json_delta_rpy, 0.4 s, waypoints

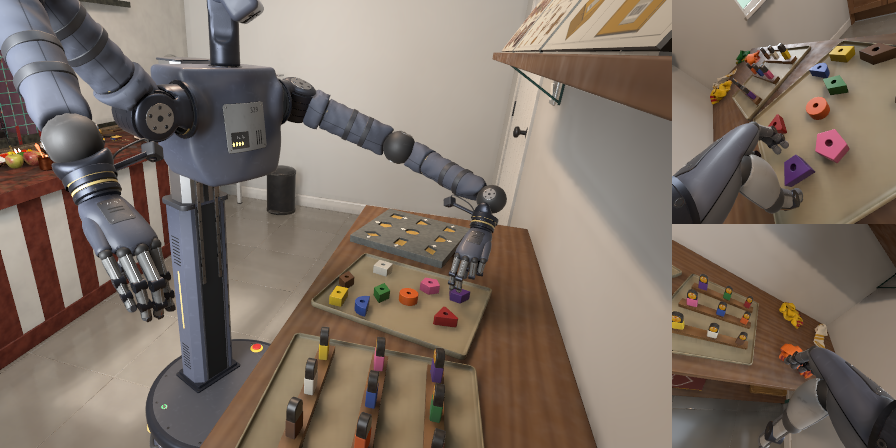R 421 -451 262, 0 0 -100, 100 0 0, 96, tips 15 -12 123, 21 106 124, 4 106 125, -13 107 122, -28 104 102. L 624 263 59, 0 -1 -100, -11 99 -1, 61, tips 15 -9 124, 24 -85 125, 6 -84 126, -10 -40 66, -21 -39 60. Base. Camera 949 -702 597, -56 73 -39, 78 62 5

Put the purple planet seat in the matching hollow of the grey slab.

{"right": {"position": {"x": 0.0, "y": -0.1, "z": -0.1}}, "left": {"position": {"x": 1.3, "y": -3.6, "z": -13.2}, "grip": 0.52, "thumb": {"thumb_x": 0.0, "thumb_y": -5.0, "thumb_z": 0.0}, "index": {"index_x": 0.0, "index_y": 6.0, "index_z": 0.0}, "middle": {"middle_x": 0.0, "middle_y": 5.9, "middle_z": -0.2}, "ring": {"ring_x": 0.0, "ring_y": 0.0, "ring_z": 0.1}, "little": {"little_x": 0.2, "little_y": 0.0, "little_z": 0.1}}}
